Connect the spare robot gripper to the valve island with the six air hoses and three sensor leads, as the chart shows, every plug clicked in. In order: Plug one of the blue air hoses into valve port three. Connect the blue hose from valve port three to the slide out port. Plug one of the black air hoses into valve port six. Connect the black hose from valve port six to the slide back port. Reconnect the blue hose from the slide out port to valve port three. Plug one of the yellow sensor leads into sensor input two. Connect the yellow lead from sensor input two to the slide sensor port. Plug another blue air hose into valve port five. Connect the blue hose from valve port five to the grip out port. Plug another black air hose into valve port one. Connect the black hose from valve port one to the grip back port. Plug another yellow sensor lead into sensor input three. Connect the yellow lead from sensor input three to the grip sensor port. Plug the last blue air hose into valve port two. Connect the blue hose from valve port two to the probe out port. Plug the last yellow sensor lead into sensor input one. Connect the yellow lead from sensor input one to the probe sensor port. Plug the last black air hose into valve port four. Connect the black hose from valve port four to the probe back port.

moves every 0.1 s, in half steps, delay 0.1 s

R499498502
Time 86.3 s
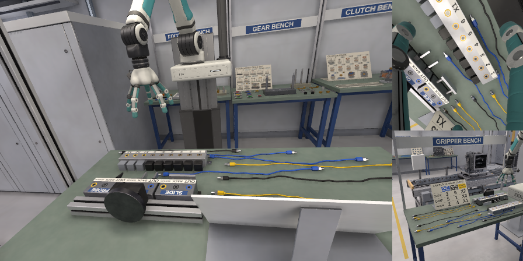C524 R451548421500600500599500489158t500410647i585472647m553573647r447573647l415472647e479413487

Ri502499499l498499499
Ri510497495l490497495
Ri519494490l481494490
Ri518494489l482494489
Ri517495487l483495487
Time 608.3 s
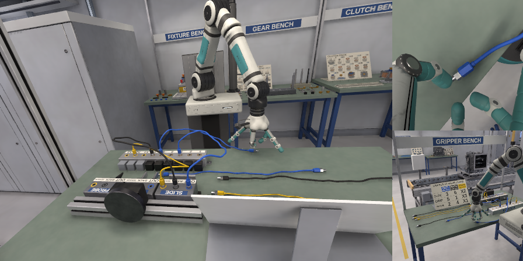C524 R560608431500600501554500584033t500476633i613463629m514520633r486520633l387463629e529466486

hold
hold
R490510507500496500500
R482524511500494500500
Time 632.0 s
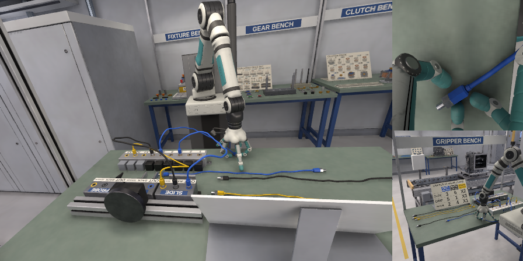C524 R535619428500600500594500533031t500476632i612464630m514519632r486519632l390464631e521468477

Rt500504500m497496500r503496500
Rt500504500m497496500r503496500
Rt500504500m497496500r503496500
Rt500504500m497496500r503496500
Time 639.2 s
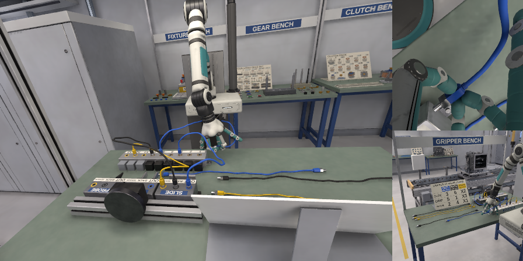C524 R516609427524597496484500401012t500484631i600468640m508511631r493511631l411471645e505463485

R485502486
hold
R497498500
hold
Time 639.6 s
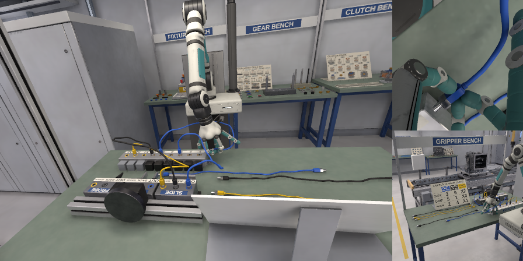C524 R514609424524597496484500401012t500484632i600468640m508511632r493511632l411471645e504464484

hold
hold
R496512502501502508500
R490522503502502514500
R484518505500500510500
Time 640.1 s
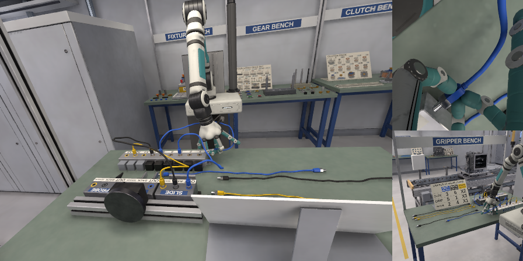C524 R514611425520598497483500401012t500484632i600468640m508511632r493511632l411471645e505465482

R478506506
R481498506500500500500
R489494504
R492488504
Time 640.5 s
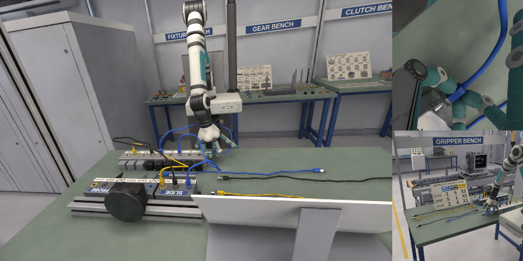C524 R511613425517598497483500401012t500484632i600468640m509510632r495511631l411471645e505465482

R493482502500500497500
R490480503499500494500
R490480503499500494500t500511493m494492493
hold
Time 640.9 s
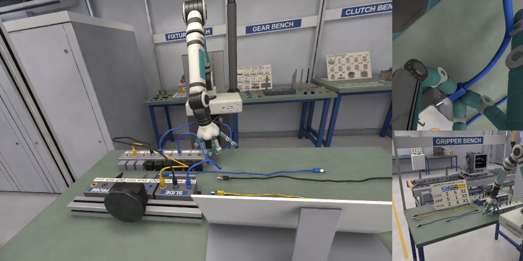C524 R510610425519598497483500401011t500484632i600468640m508511632r495511632l411471645e504464485

Rt500511492i499500500r503490493
R496496502
hold
hold
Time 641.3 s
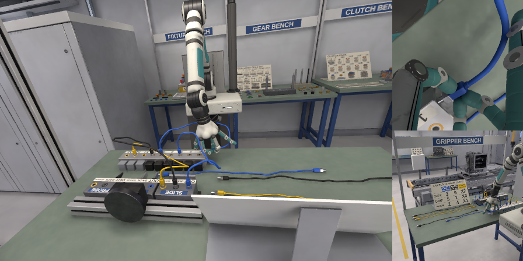C524 R510609425520598497483500401011t500485632i596468642m508511632r496512632l411471645e504463485

hold
hold
R510496503
R529496505500500503500
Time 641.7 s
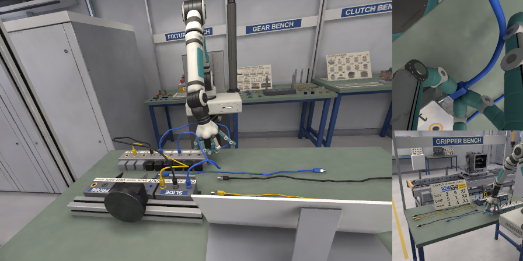C524 R510609425520598497483500401011t500485632i595469643m508511632r496512632l411471645e504463485

R557498508501500508500t500510493r503491493
R578498509502500511500m495493494r503491494
R583496510500494513500t500509494
R574496508500486513500r502492494
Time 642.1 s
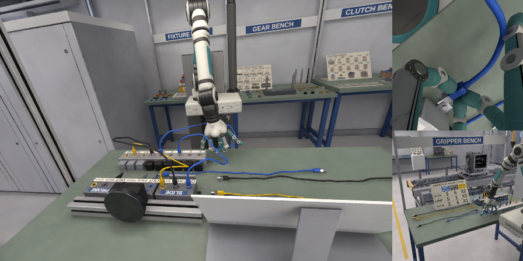C524 R523609427513599498484500401011t500485632i595469643m508511633r495512633l411471645e512463486

R554498505500468517500
R534500505502450521500
R521500506505438524500
R518500503508432526500
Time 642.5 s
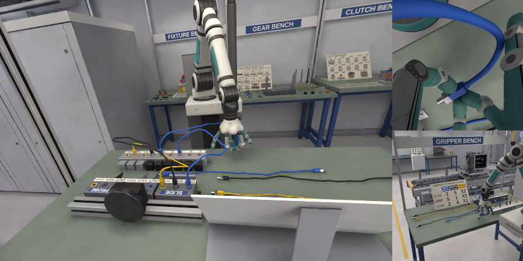C524 R534609428499600500512500401011t500485632i595469643m508511633r495512633l411471645e519464485

R515500504511430526500
R513502502515430524500
R510504503515430516500
R508508503515432506500
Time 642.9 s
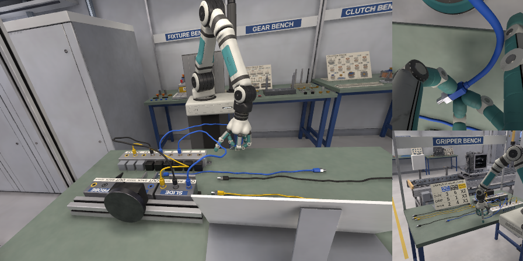C524 R536609428480598504559515421011t500485632i595469643m508511633r495512633l411471645e526467482

R503510502512432491500
R500512503510432480500
R498512503507434475500
R498514503504436475500
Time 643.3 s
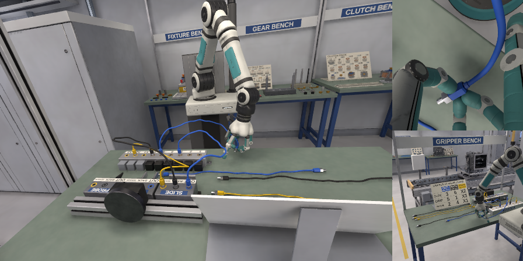C524 R538612428486599503591514462011t500485632i595469643m508511633r495512633l411471645e524467481

R499518502500446480500
R499522502499456484500
R499522502498472489500
R497518500t500508494i503499498m496493494
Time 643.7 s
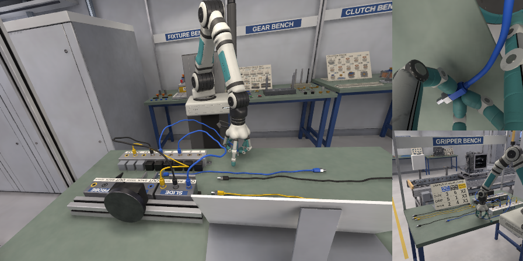C524 R538617428499600501600501498011t500485632i595469643m507511633r495512633l411471645e522468479

R498512503500498500500t500506496i506498496m497495496r501494496l498499499
R498510503t500499498i512496491m501501498r496500498l490497495
R499510502t500493500m505507500r492506500l481494488
R497508500t500492500i515495488m506508500r492507500l486496491
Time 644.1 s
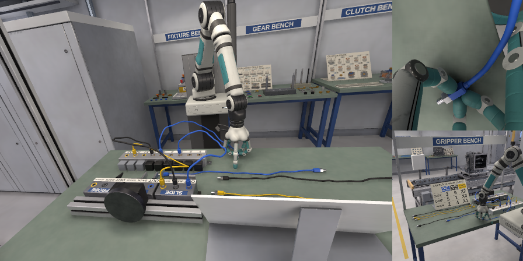C524 R538619428499600499600501501014t500484632i600468640m508511632r493513632l404469641e523469478

Rt500492501i513496489r493507501l489497492
R499500502501500498500t500497501i509497492r497504501l493498494
Ri504499496r499501500l495498496
Rl497499497
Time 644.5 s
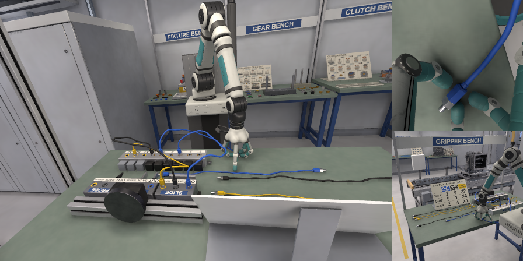C524 R538620428500600500600500501032t500476633i613464629m513519632r486519633l390464631e523469477

hold
hold
hold
Rl500500501
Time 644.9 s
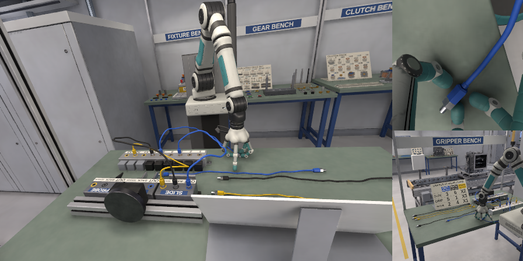C524 R538620428500600500600500501032t500476633i613464629m514519632r486519632l388464629e522469477

hold
Rl500499500
R498498503500494500500l501500500
R496500502500486500500t500501499
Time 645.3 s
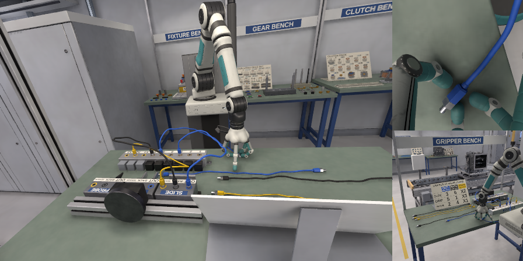C524 R538620428500600500600500501032t500476633i613464629m514519632r486519632l388463630e522469477

R497500500500488500500t500505499m498497500r502497500l498500498
Rt500505500m497496500r503496500
R499498502t500504500m497496500
Rt500504500m497496500r503496500
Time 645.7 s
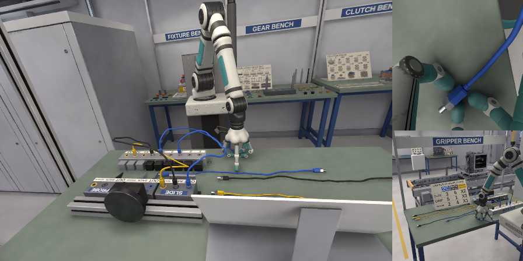C524 R538620428500600500600500508024t500481632i613464629m512516633r488517632l391465632e522469476

Rt500504500m497496500r503496500l497499497
Rt500504500m497496500r503496500
Rt500499500m497496500r499500500
Rt500501499m499499499r501499499
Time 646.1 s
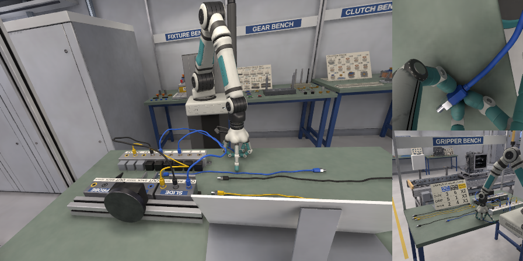C524 R538620428500600500600500508016t500484633i613464629m509512633r491513633l390465632e522469477

Rt500505497i497501503m498497497r503496497l498499498
Rt500509495i494502505m497495495r505494496l502500501
Rt500509494m496494495r504493495l505501504
Ri494502505l506502505
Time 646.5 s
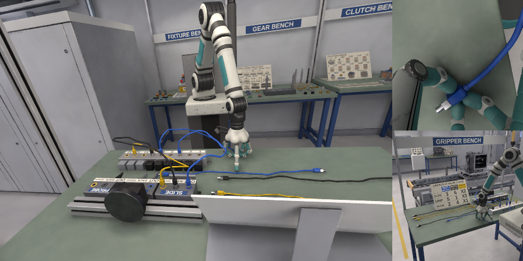C524 R538620428500600500600500508012t500485632i608465633m507511631r492512632l393465634e522469477

Ri494502505r503494496l505502504
Ri494502505l505502504
Ri494502504l505502504
Ri494502504
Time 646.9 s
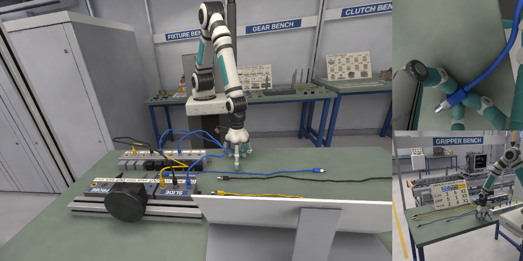C524 R538620428500600499600500508012t500485632i604467637m507511631r492512631l395466636e522469477

Ri493502504
Ri493502504l505502503
hold
Ri493502504
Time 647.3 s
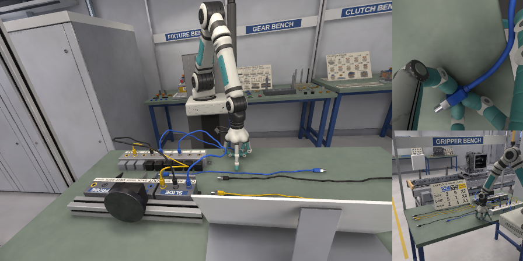C524 R538620428500600499600500508012t500485632i599468640m507511631r492511631l396466637e522469477

Rl506502504
hold
Rt500507495i496501502m498495497r503496497l504501503
Rt500503497i505499497m501498499r501499499l499500499
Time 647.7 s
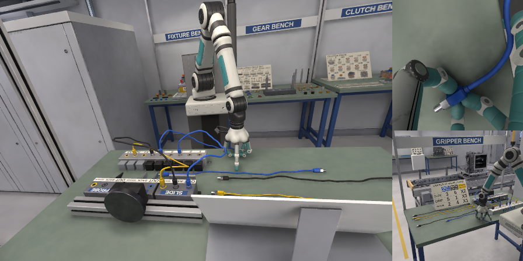C524 R538620428500600499600500508012t500485632i597468641m506511631r492511631l396466637e522469477

Rt500498500i514496491m503502501r498502501l496499497
Rt500497500i515496489m504503501r497503501l493498494
Rt500497500i512496490m504503501r497503501l495498496
Ri504498496l494498494
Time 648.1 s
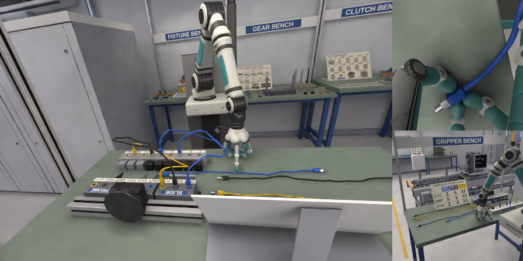C524 R538620428500600500600500508018t500483633i610465632m509513632r490514632l391465632e523469477

R499496502l497499497
R499494502
R499494502i501500499
hold
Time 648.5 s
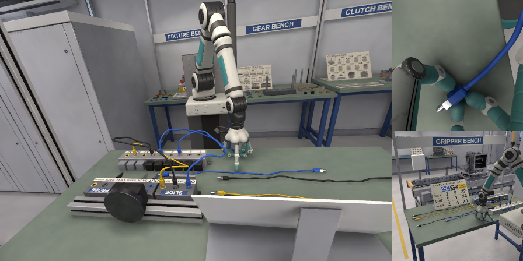C524 R538620428500600500600500508022t500481633i612463630m511515632r489515633l387463629e522469477

hold
Rt500503500m498497500r502497500
Rt500505500m497496500r503496500
Rt500505500m497496500r503496500
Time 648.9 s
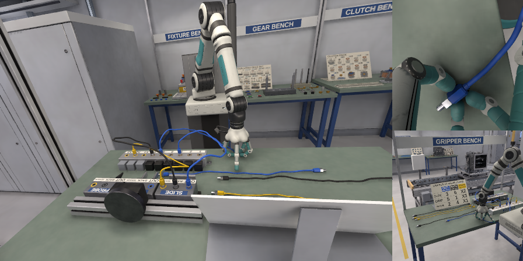C524 R538620428500600500600500508019t500483633i611464631m510514633r490514633l387463629e522469477

Rt500500499m497496500r500500499
Rt500502498m499499499r501498498l500500501
Rt500505496i499500501m498497496r503496496l504501504
Rt500509494i496501504m496495494r505493495l506502505
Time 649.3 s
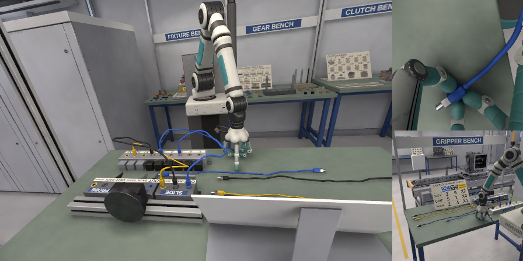C524 R538620428500600500600500508015t500484633i611464631m508512633r491513632l387463629e522469477

Ri493502506l508503507
Ri493502506l507502506
Ri493502505l504501503
R498498503i495502504m497494496l504501503
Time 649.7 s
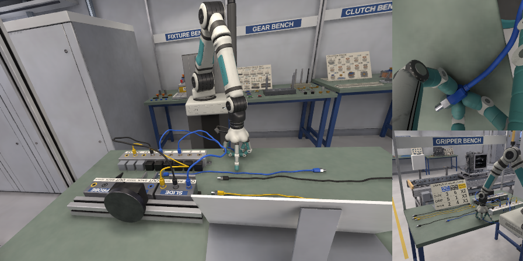C524 R538619428500600500600500508012t500486632i605466636m507512631r493512631l396466637e522469477

hold
Ri496502503
Ri497501502
hold
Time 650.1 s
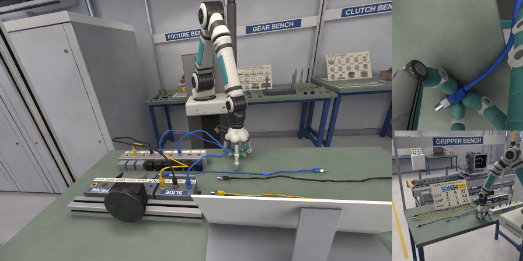C524 R538619428500600500600500508012t500486632i601467639m507512631r493512631l397466638e522469477

hold
Ri497501502l503501502
Rt500506496i498500501m498495497r502495497l502501501
Rt500502498i504499497m500498499r500498499l497499498
